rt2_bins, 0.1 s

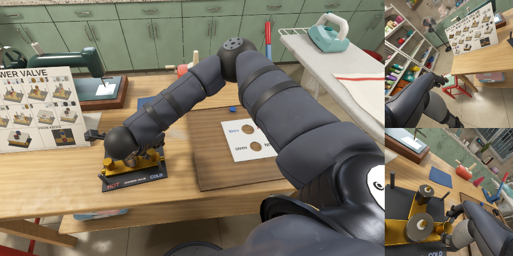R 471 -79 83, 0 0 -100, 73 -68 0, 28, tips 14 23 124, 25 65 125, 6 68 125, -10 43 56, -22 42 51. L 292 466 314, 0 0 -100, -98 -18 0, 96, tips 15 12 123, 21 -106 124, 4 -106 125, -13 -107 122, -28 -104 102. Base. Head -30 50. Camera 117 -38 593, 56 -32 -77, -50 -87 0

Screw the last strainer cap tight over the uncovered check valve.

0 128 128 128 128 128 165 168 128 128 128 128 128 128 128 128 128 128 127 131 129 127 131 128 128 128 128 128 128 0 128 128 128 128 128 128 128 128 128 128 128 128 128 128 128 128 128 128 128 128
